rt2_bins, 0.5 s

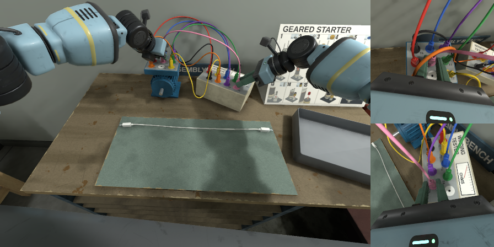R 704 -159 971, 25 65 -71, 93 -36 0, 20. L 776 158 1024, 68 -19 -71, -27 -96 1, 21. Base. Camera 171 7 1347, 63 6 -77, 9 -100 0

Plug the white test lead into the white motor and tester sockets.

0 125 121 146 128 128 128 212 119 131 146 129 129 128 212 128 128 128
